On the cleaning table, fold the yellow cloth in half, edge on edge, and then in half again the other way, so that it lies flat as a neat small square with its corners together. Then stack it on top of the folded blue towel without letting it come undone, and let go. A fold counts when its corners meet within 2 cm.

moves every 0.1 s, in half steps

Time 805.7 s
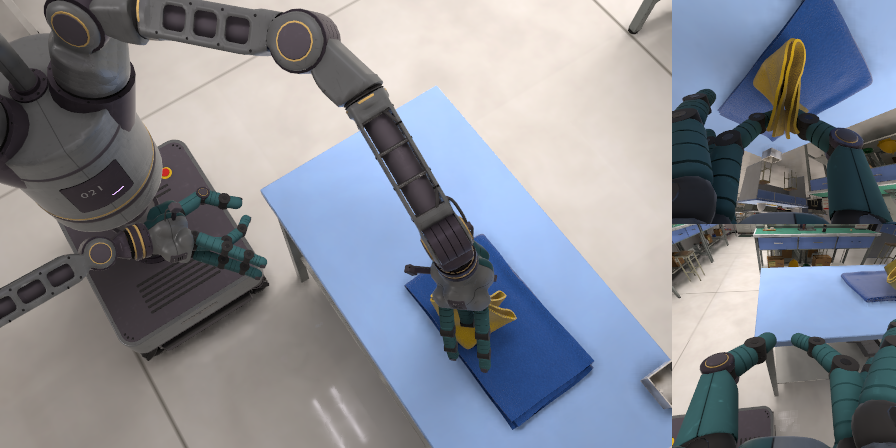C568 R420877406583537543546500411024t500472732i537664707m500525734r463660711e261809309 L563863342530595491521503598006t500520731i537376732m500486733r463358724e474745437

L502510529487500505500
L503510526485500506500
L503510526484502504500
L502510529486502503500
L501510527486500503500
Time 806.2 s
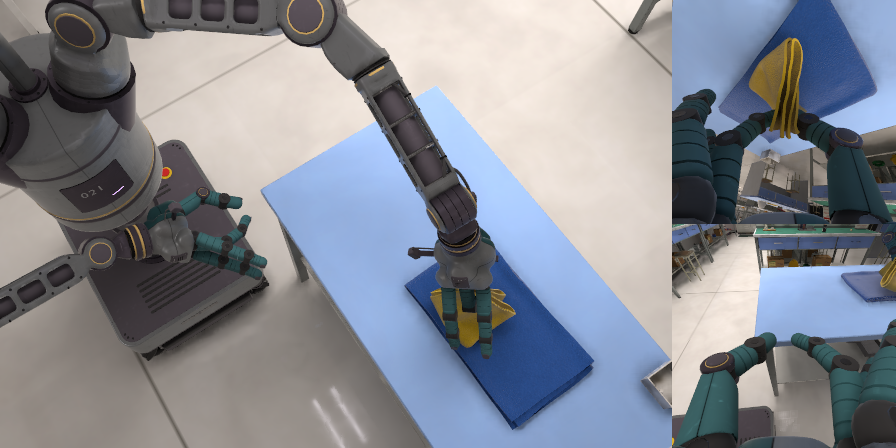C568 R420877406582537543546500411024t500472732i537664707m500525734r463660711e261809309 L565867348527594479521516596006t500520731i537376732m500486733r463358724e477745451

L501512527486500503500
L501514527486500503500
L502514524484500504500
L502514524484500504500
L501514527486500503500
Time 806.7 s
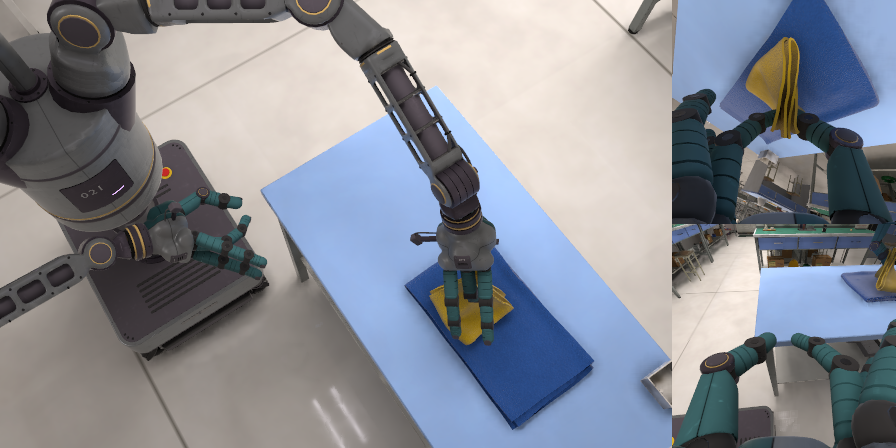C568 R420877406582537543546500411024t500472732i537664707m500525734r463660711e261809309 L566872355524591466520530593006t500520731i537376732m500485733r463358724e479749464

L500514525486500503500
L502514524485500502500
L503514526485500502500
L503514526486500503500
L503516526486500503500
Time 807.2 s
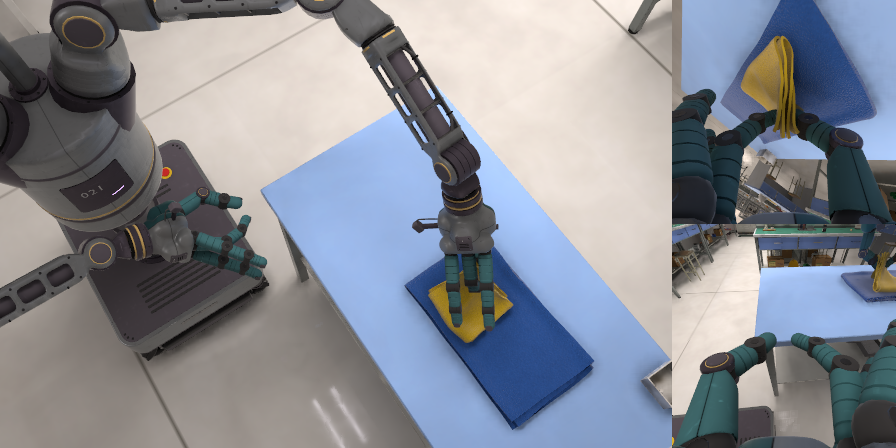C568 R420877406582537543546500411024t500472732i537664707m500525734r463660711e261809309 L567876361522587456519541589006t500520730i537376732m500485733r463358724e480756477

L503516526484500504500e496558546
L501520527484500504500e495564544
L504518528485500502500e493562543
L503520526485500502500
L501520527485498502500
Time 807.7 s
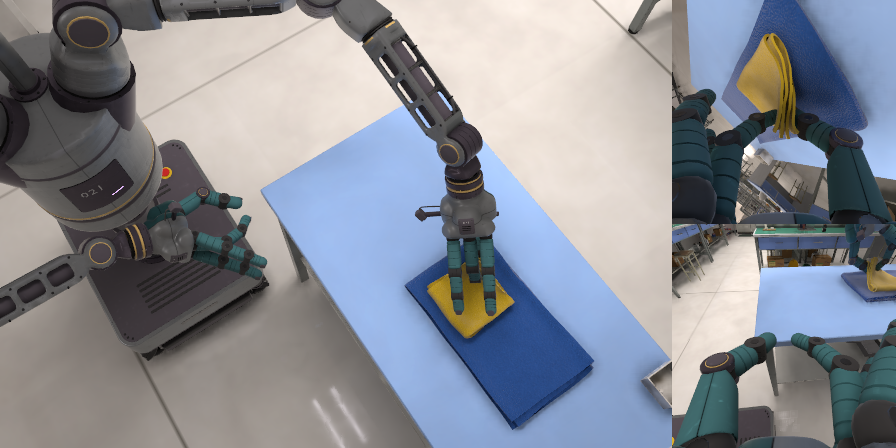C568 R420877406583537543546500411024t500472732i537664707m500525734r463660711e261809309 L569883368519581444518553583006t500519730i537376732m500485733r463358724e478770489

L500520525485498502500
L500518521485500502500
L501516518488500502500
hold
L499498503
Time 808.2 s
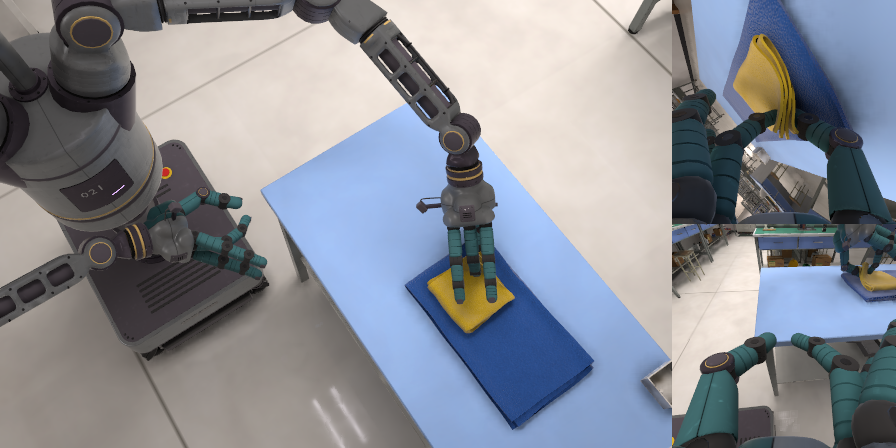C568 R420877406582537543546500411024t500472732i537664707m500525734r463660711e261809309 L570888373517575436516562577006t500519730i537376732m500485733r463358724e475782496

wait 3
L497496502
hold
hold
L497494499
Lt500489496
Lt500492497i500493496m500513494r500496497
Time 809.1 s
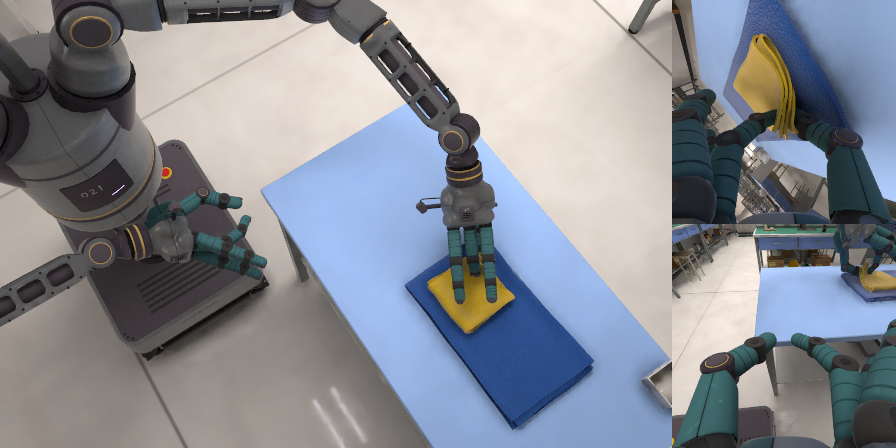C568 R420877406583537543546500411024t500472732i537664707m500525734r463660711e261809309 L570888373517575436516562577006t500519730i537376732m500485733r463358724e475782496

Lt500501499i500478488m500501498r500487490
Lt500508501i500478488m500491501r500488491
Lt500509502i500473482m500490502r500478482
Lt500509502i500480485m500490502
Lt500505501i500484487m500495501
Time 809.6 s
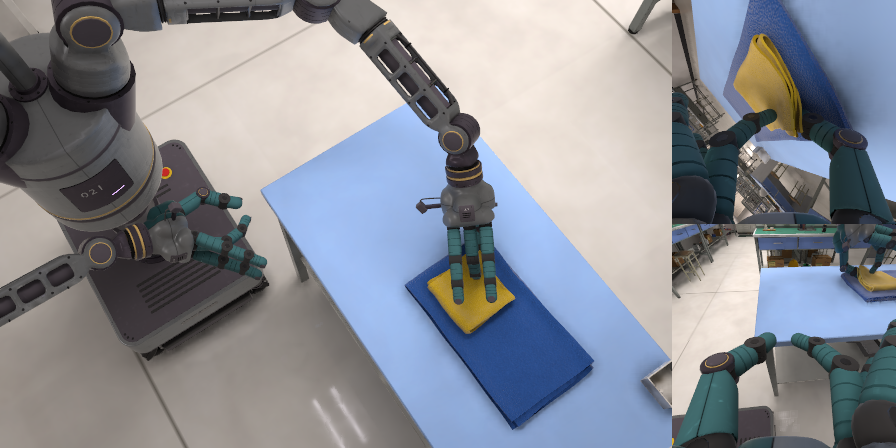C568 R420877406583537543546500411024t500472732i537664707m500525734r463660711e261809309 L570888373517575436516562577026t500528732i537341711m500474735r463339710e475782496

Lt500501500m500499500r500494494
Lt500501500m500499500
L498494504t500502500i500499499m500498500r500496496
L500492507t500501500m500499500r500496496
L500490512t500505500m500495500r500496496
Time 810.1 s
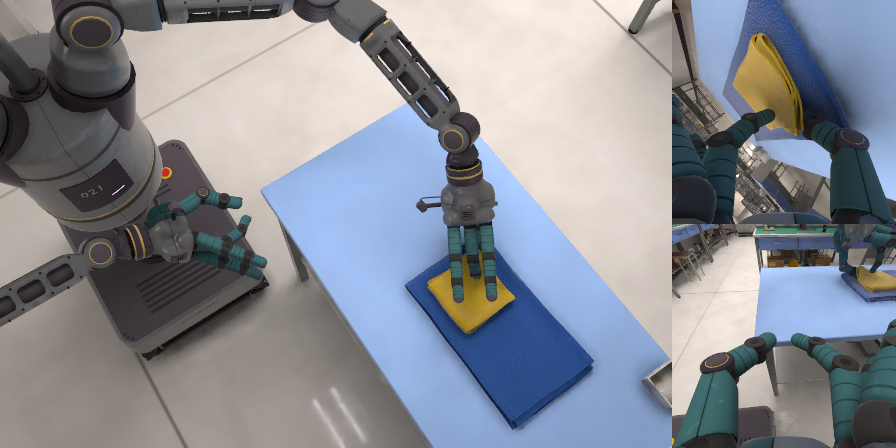C568 R420877406583537543546500411024t500472732i537664707m500525734r463660711e261809309 L570888373518575436516562577030t500530732i537336706m500472735r463340710e475782497

L500490512t500501500m500499500r500496496
L499490514t500506500m500494500r500496496
L500490516t500501500m500499500r500496496
L502490520t500506500m500494500
L502490520t500501500m500499500r500496496
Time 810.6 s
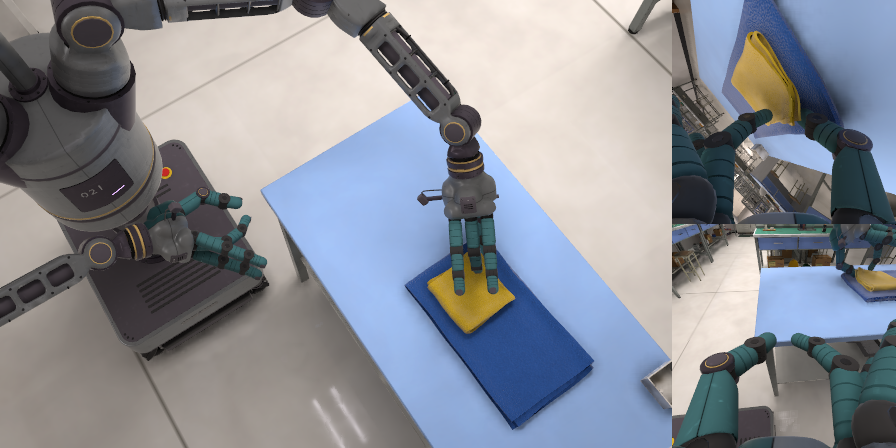C568 R420877406583537543546500411024t500472732i537664707m500525734r463660711e261809309 L571886378518575436516562577041t500536732i537336706m500466735r463343713e475781499

L502492520t500506500m500494500r500496496
L500492521t500501500m500500499r500496496
L501492522t500506500m500495500r500492493
L501490522t500501500m500499500r500491492
L502490520t500506499m500494500
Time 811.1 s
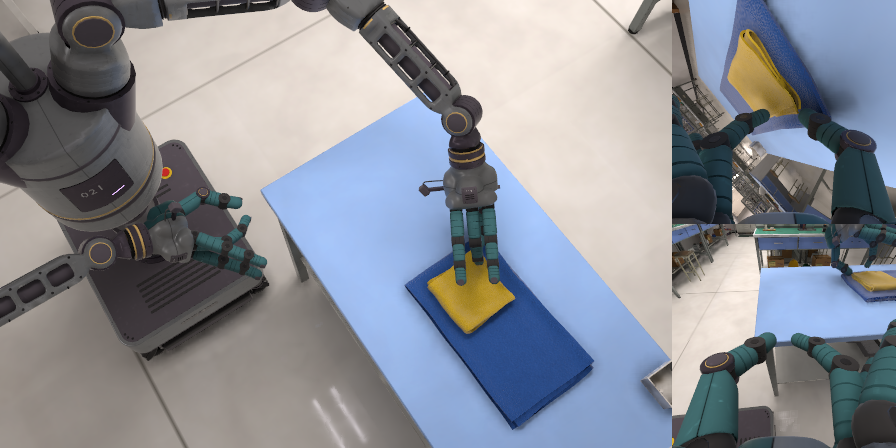C568 R420877406583537543546500411024t500472732i537664707m500525734r463660711e261809309 L572885383518575436516562577050t500540732i537336706m500462735r463341711e474780503

L502490520t500501500m500499500r500494494
L503482521498500501500t500506500m500494500r500494494
L504470528497498502500t500510500m500490500r500494494
L501464530494492510500t500513500m500487500
L495466531492484518500e495500519
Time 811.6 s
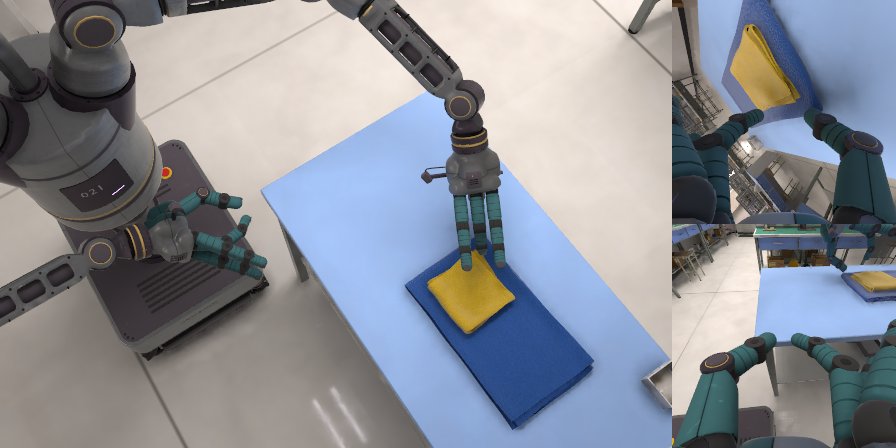C568 R420877406583537543546500411024t500472732i537664707m500525734r463660711e261809309 L573881389517574435512564576070t500550732i537336706m500452735r463341711e473778508

L491472524488480523500
L491478521486478524500
L491482517484478525500
L491482517485478527500
L489482518487480526500
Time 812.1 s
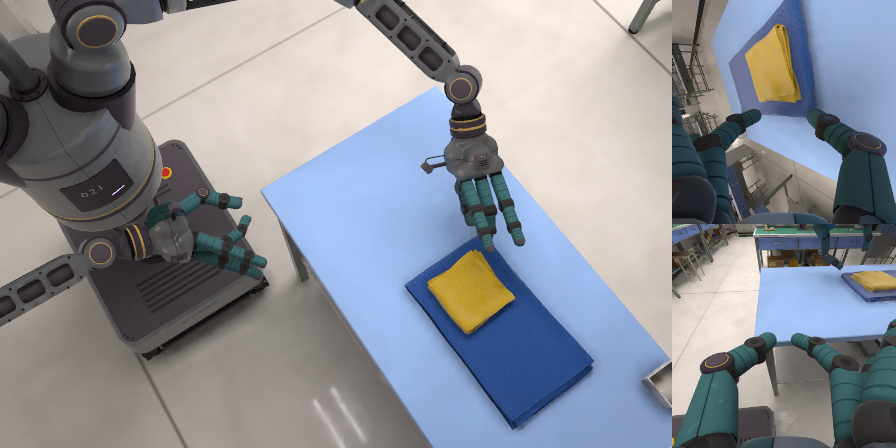C568 R420877406583537543546500411024t500472732i537664707m500525734r463660711e261809309 L571875395515569429477572565080t500555732i537336706m500447735r463341711e470778515

L491480517486480524500
L491480517486480524500
L488482516486480524500
L489484513487482521500
L492486514490486515500
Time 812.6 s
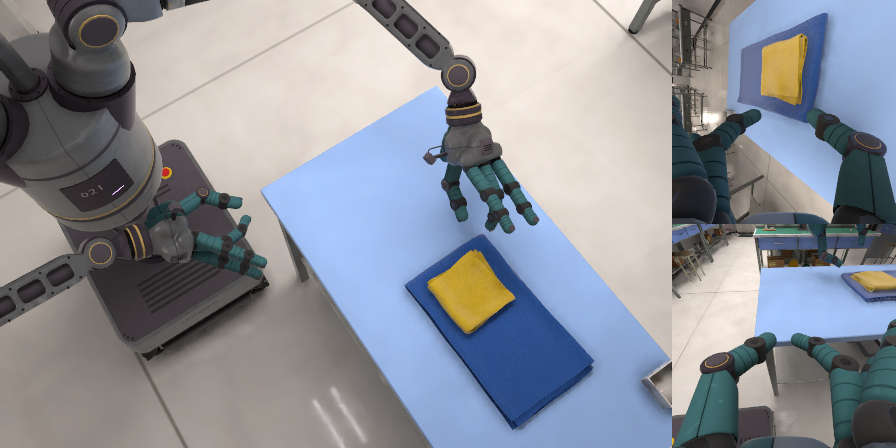C568 R420877406583537543546500411024t500472732i537664707m500525734r463660711e261809309 L569872399515564425452572551080t500555732i537336706m500447735r463341711e468778521

L495488507493494508500
hold
hold
L497498499500500500500
hold
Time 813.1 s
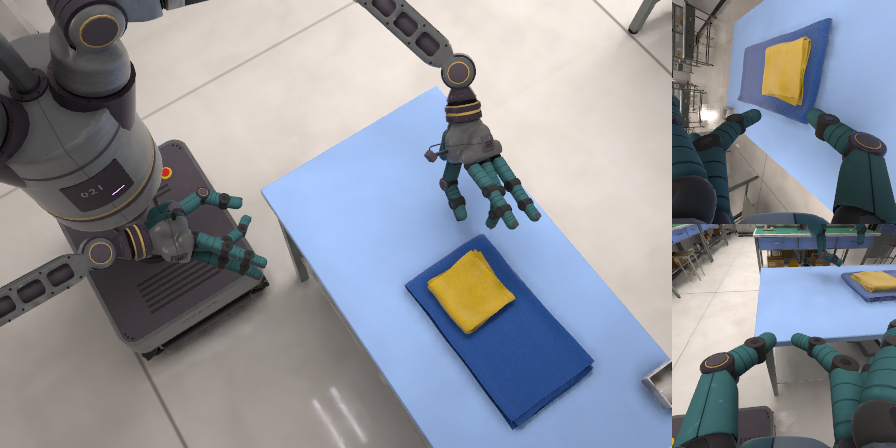C568 R420877406583537543546500411024t500472732i537664707m500525734r463660711e261809309 L569871399515562423448571547080t500555732i537336706m500447735r463341711e467779523

hold
L496494498499494503500
L497496495498486508500
L499498489496478514500
L498498485496472516500
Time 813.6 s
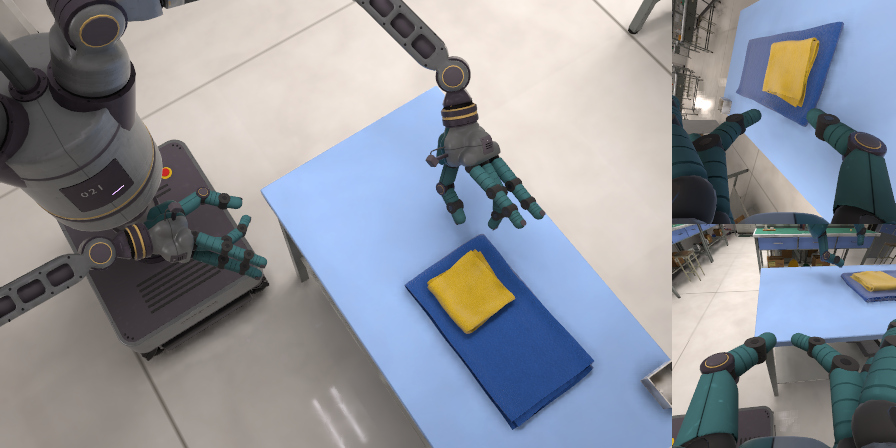C568 R420877406583537543546500411024t500472732i537664707m500525734r463660711e261809309 L569872398519562424439568541080t500555732i537336706m500447735r463341711e467777523

L497498483496470516500e505482497
L497498483496470516500
L498498485496470516500
L499496482496470516500
L499498482496470516500
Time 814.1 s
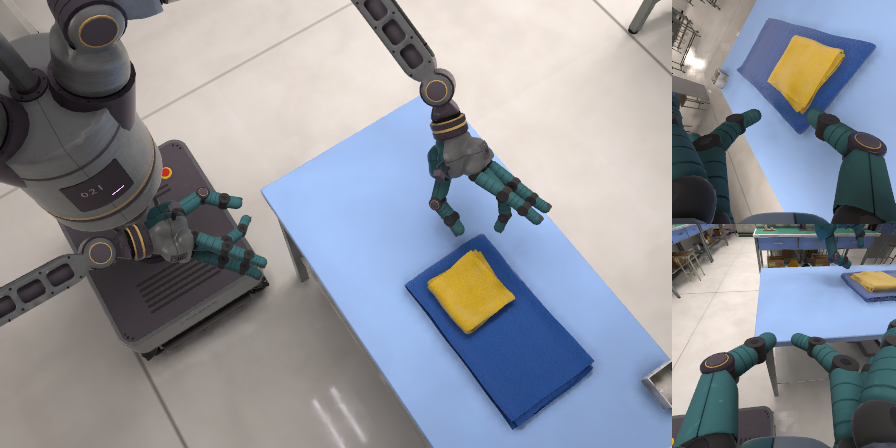C568 R420877406583537543546500411024t500472732i537664707m500525734r463660711e261809309 L570873393531562428418556513080t500555732i537336706m500447735r463341711e468768522

L496498481496470516500
L497500483497470518500
L499498482497470518500
L499498482497470518500
L497498483498470517500
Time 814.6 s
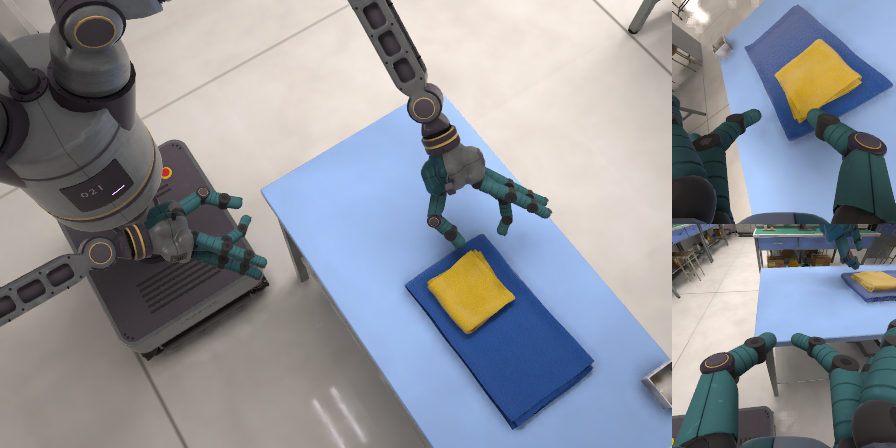C568 R420877406583537543546500411024t500472732i537664707m500525734r463660711e261809309 L571874388541564435410541484080t500555732i537336706m500447735r463341711e472754512

L499498482498472517500
L501498481498472517500
L499498482498470517500
L499498482498470517500
L501506481498472517500
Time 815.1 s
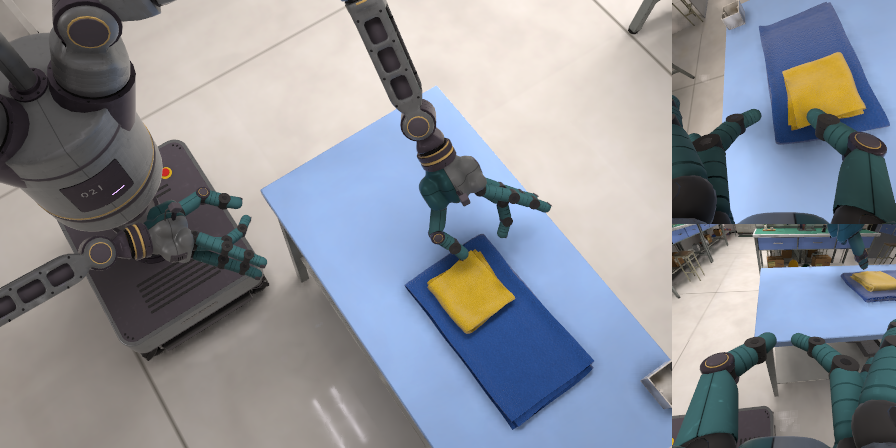C568 R420877406583537542546500411024t500472732i537664707m500525734r463660711e261809309 L572875384547568444413524457080t500555732i537336706m500447735r463341711e476741495

L499518478500474516500
L497528479500484509500
L497528483504494502500
R497496502 L497522495
L495504496502500499500
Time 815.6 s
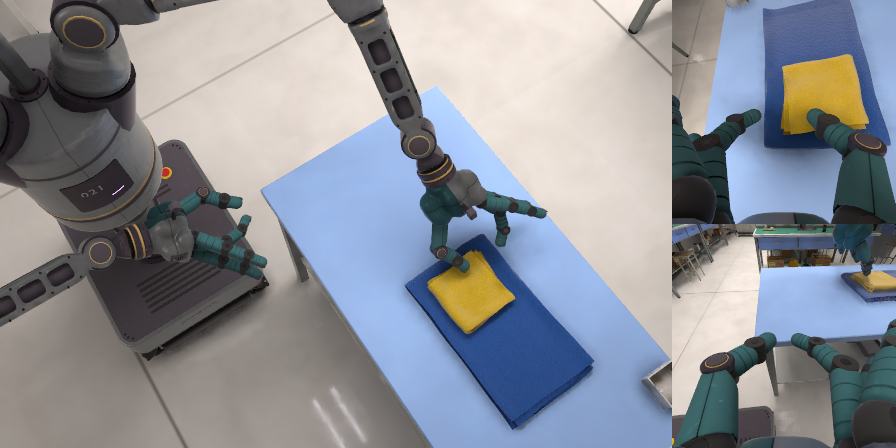C568 R420877406583537543546500411024t500472732i537664707m500525734r463660711e261809309 L573882380548571449417518448080t500555732i537336706m500447735r463341711e478740483

hold
L496494500
hold
L497496499
L497498499
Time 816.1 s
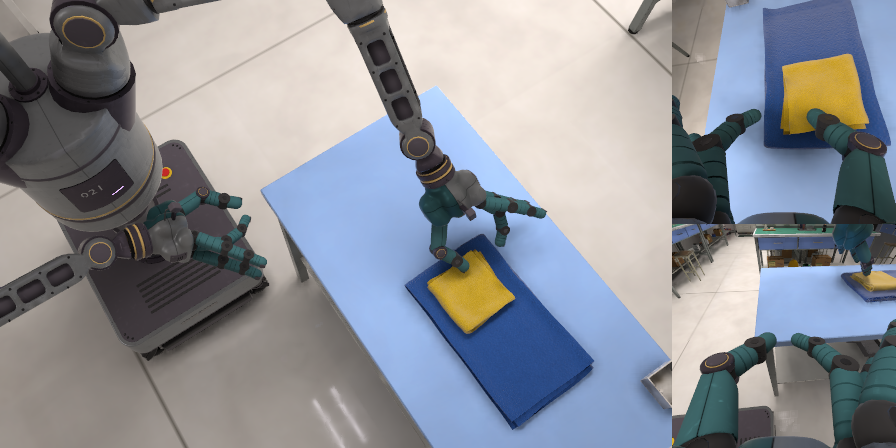C568 R420877406583537543546500411024t500472732i537664707m500525734r463660711e261809309 L572882380548571449417518448080t500555732i537336706m500447735r463341711e478740482

R497496499 L498502501
L498508501
L499510503
L503508505
L508504507
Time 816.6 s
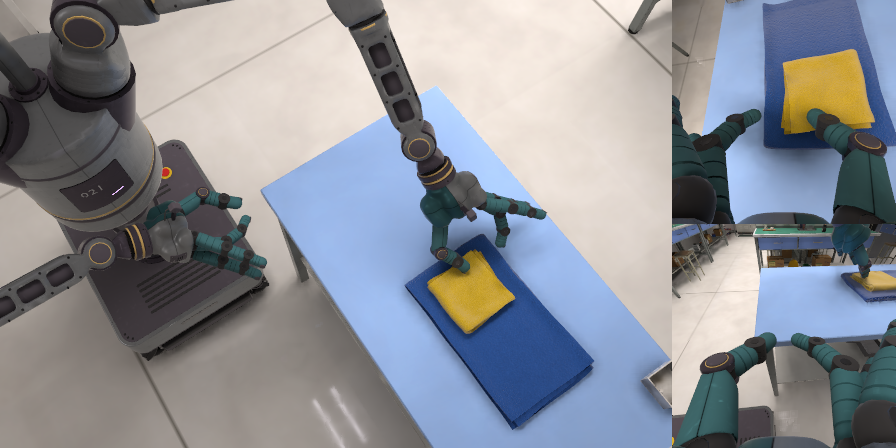C568 R420877406583537543546500411024t500472732i537664707m500525734r463660711e261808309 L573885381548571449417518448080t500555732i537336706m500447735r463341711e478743482

L510500506
L513498506
L510498506
hold
hold
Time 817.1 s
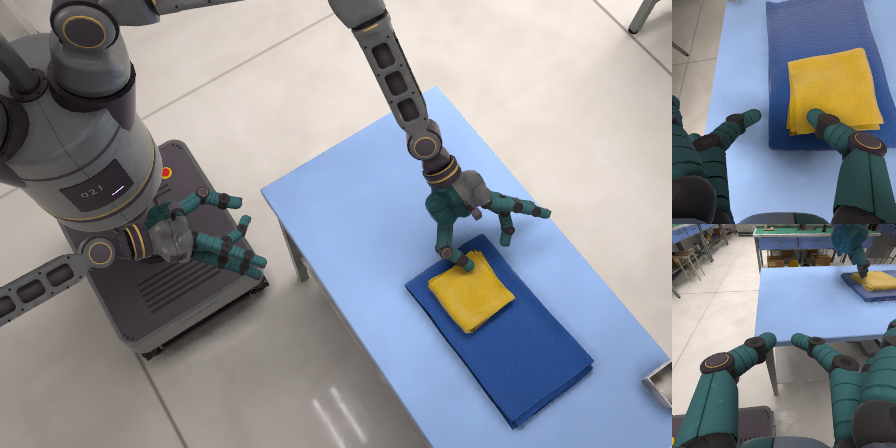C568 R420877406583537543546500411024t500472732i537664707m500525734r463660711e261808309 L576886382548571449417518448080t500555732i537336706m500447735r463341711e478745483

hold
L502498503
L507500505
L510500506
L507498505
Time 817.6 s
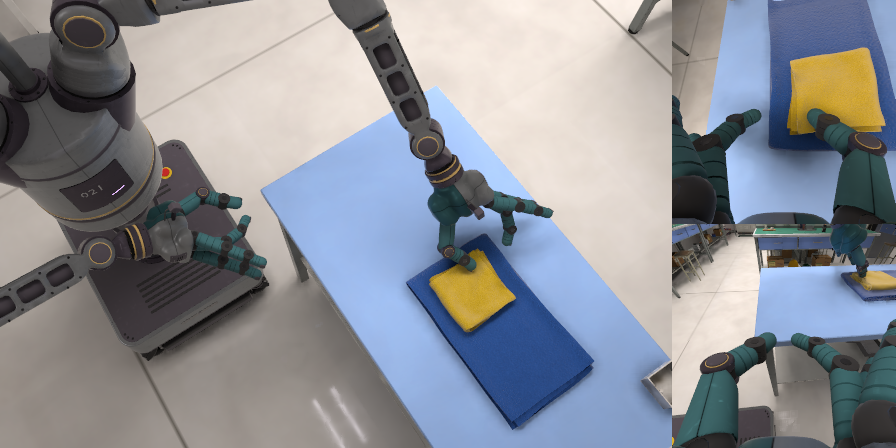C568 R420877406583537543546500411024t500472732i537664707m500525734r463660711e261809309 L578887382548572449417518448080t500556732i537336706m500447735r463341711e479747483

L505496504
hold
hold
hold
L497480499
L495466499501502497500
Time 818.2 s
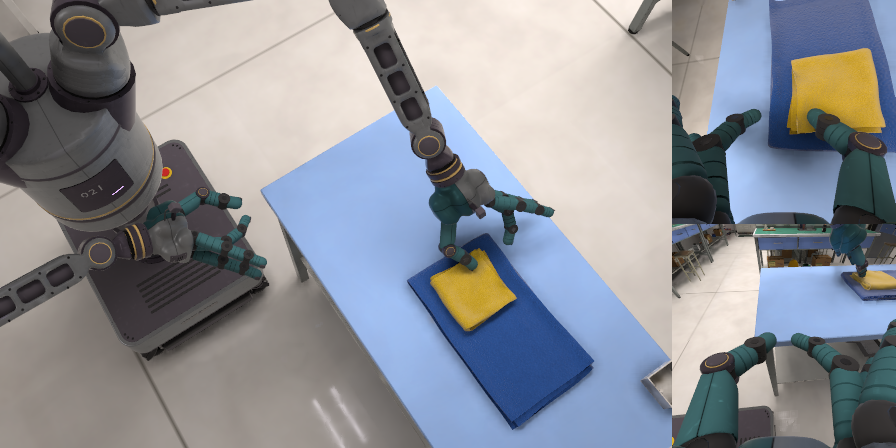C568 R420877406583537543546500411024t500472732i537664707m500525734r463660711e261809309 L579887383548571449417518448080t500556732i537336706m500447735r463341711e478746483

L478468494502508499500t500499499
L460484486500514500500t500497500m500503500r500495495
R498498501 L453494483500516500500t500492500m500509500
L449500483500518500500t500488500m500512500
L449498483499518498500t500498500i500501501m500503499r500495495
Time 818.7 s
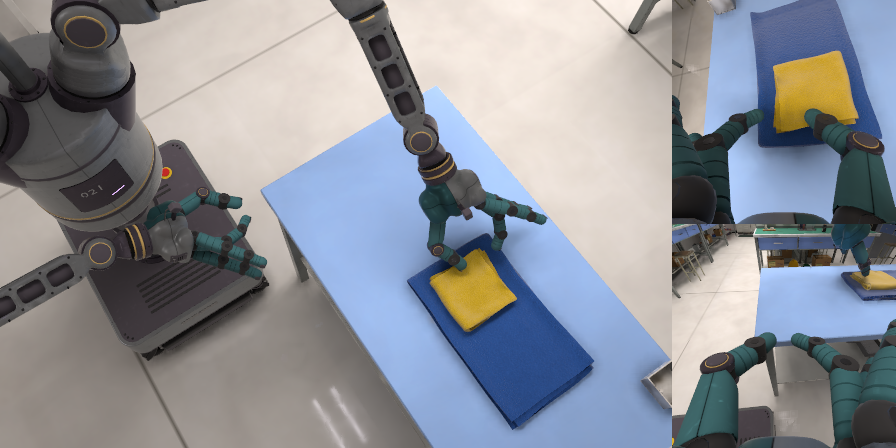C568 R420877406583537543546500411024t500472732i537664707m500525734r463660711e261809309 L571882380543571445412520456071t500551732i537336706m500452735r463342712e478743487

L449500483499520498500t500493499i500506506m500510498r500498498
L451500482500518500500t500496500i500499500m500503500r500494494
L452502484498518501500t500496499i500501501m500505499r500494495
L463506487498514501500t500491498i500503503m500512497r500498498
L474516494498510501500t500499500i500498498m500501500r500493494
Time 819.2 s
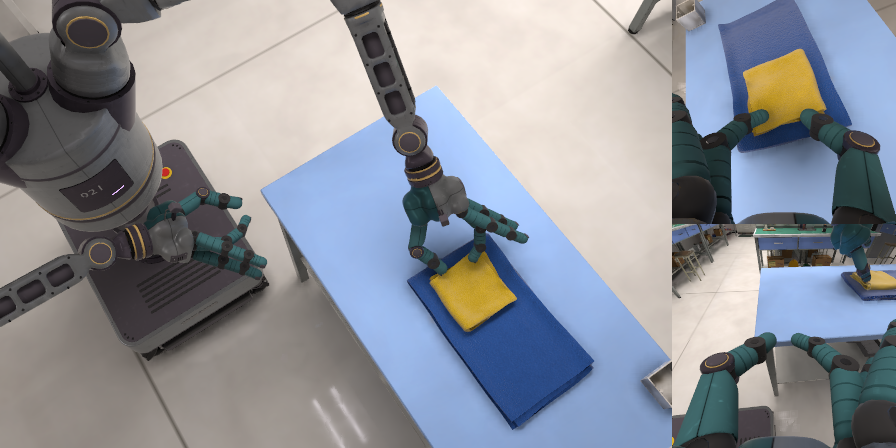C568 R420877406582537543546500411024t500472732i537664707m500525734r463660711e261809309 L557884375535571439407521472051t500542731i537340710m500463733r463340711e477746493

L485510495t500495499i500499499m500506499r500499499
Lt500503501i500496496m500493502r500496496
hold
Lm500494502r500495495
hold
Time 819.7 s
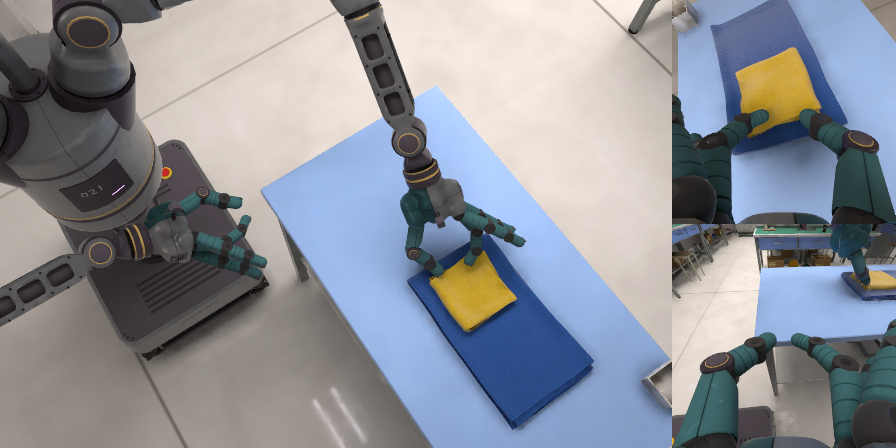C568 R420877406583537543546500411024t500472732i537664707m500525734r463660711e261809309 L556886374533571438406521474052t500542731i537337707m500461734r463341711e477749494

L492498498505502497500t500507501m500493501
L484498496512502493500t500512501m500488500
L480498493514502492500t500515501m500486500r500494494
L483502494512502493500t500511500
L490506499510502497500
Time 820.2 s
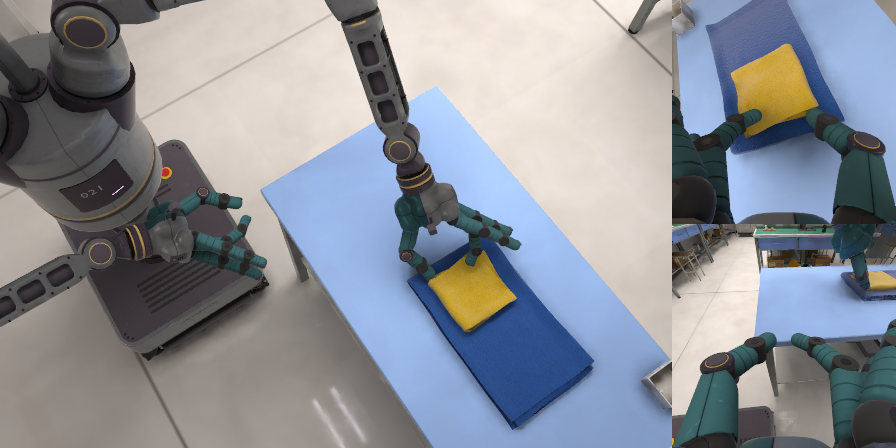C568 R420877406583537543546500411024t500472732i537664707m500525734r463660711e261809309 L553887373535573442406527477078t500554732i537336707m500448735r463340711e477742486

L494510501r500494494
L498506501
hold
hold
hold
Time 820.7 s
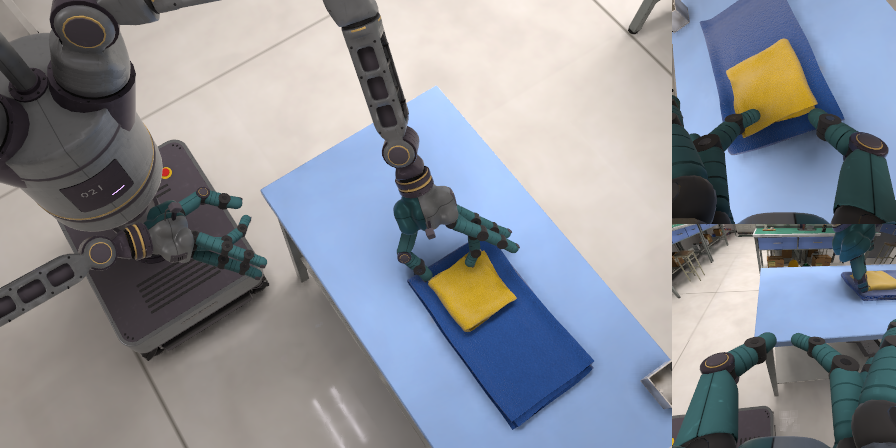C568 R420877406583537543546500411024t500472732i537664707m500525734r463660711e261809309 L553889373535575444406528478084t500558732i537336707m500445735r463340711e478741483

L496496500
hold
L496496500
L496496500
hold
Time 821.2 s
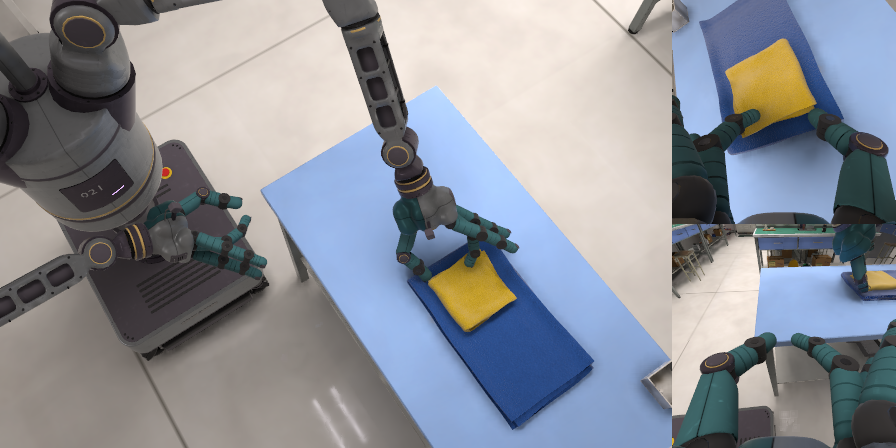C568 R420877406583537543546500411024t500472732i537664707m500525734r463660711e261809309 L552889373536575444407528478084t500558732i537336707m500445735r463340711e478741482

hold
L495498499t500502500m500498500
L490500499t500503500
L491502500
L496504500t500503500
L498506501
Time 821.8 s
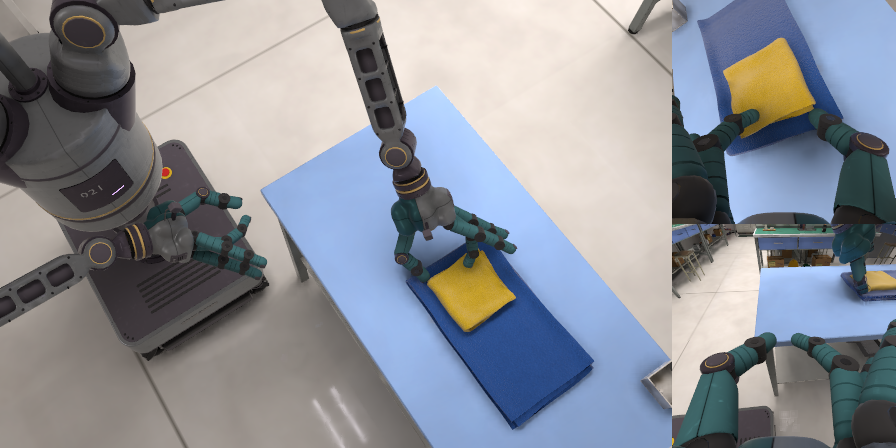C568 R420877406583537543546500411024t500472732i537664707m500525734r463660711e261809309 L551890373536575444407528478086t500559732i537336707m500444735r463340711e478742482

L498506501t500503500
hold
Lt500506500m500497500
L498502501500500500500
L501502502t500507501
